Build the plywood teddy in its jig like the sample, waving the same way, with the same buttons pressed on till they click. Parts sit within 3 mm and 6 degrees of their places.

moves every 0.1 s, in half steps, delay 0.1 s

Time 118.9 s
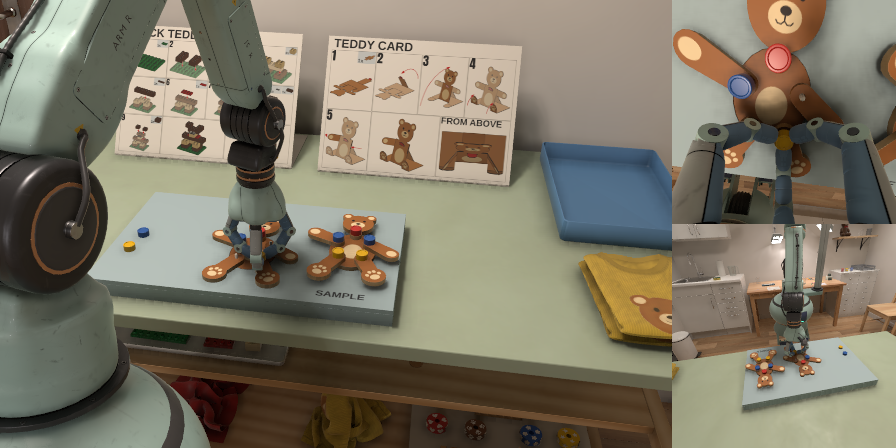C531 R475655477500600500588501452016t500484632i514507632m486507632e458514442

Rt500497500i503502500m497502500
Rt500496500i504502500m496502500
hold
Rt500497500i502501500m498501500
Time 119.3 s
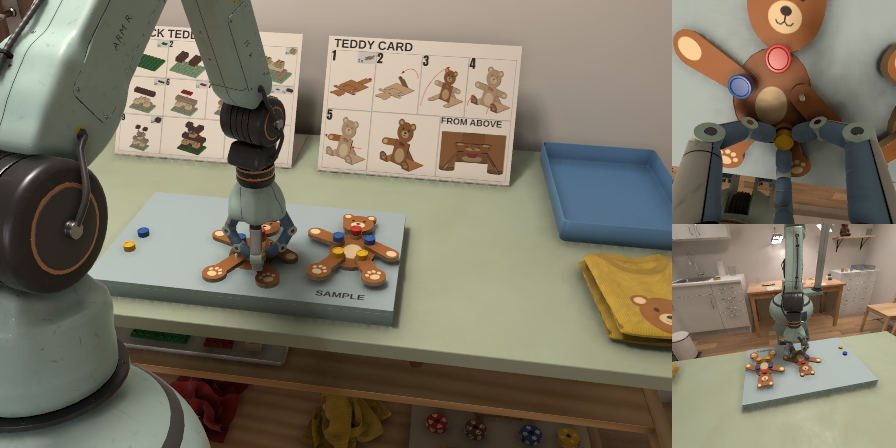C531 R475655477500600500588501452024t500480632i518509632m483509632e458514442

Ri501501500m498501500
R500498500m499501501
R500482500t500499501i501501501m499501501
R499468498
R488472500
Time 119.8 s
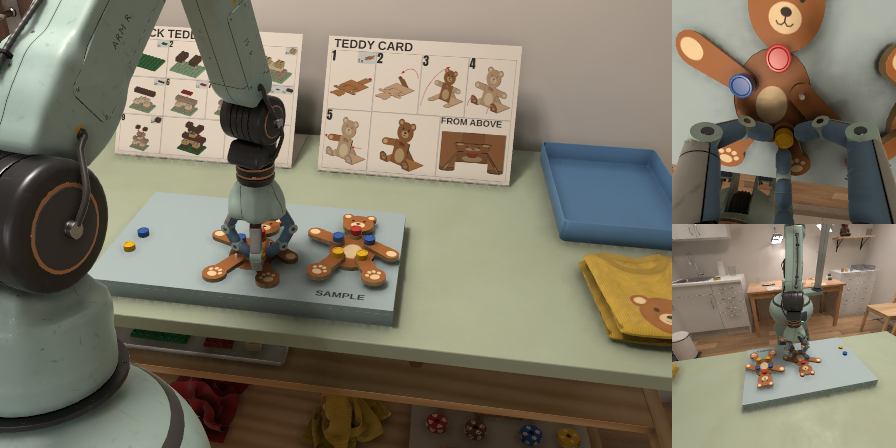C531 R475653477500600500588501452027t500478632i519510632m481510632e457512440

R474484504
R452494509500498500500
R426500514500496500500
R407500518500496500500
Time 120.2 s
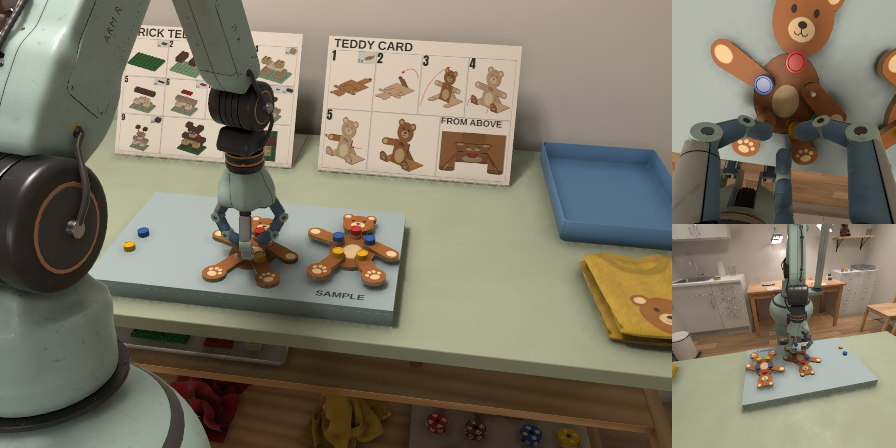C531 R467650478500600501588500453028t500478633i519510633m481510632e451510440

R399500519500496500500
R394500520500496500500
R394500520500496500500
R394500520499496503500
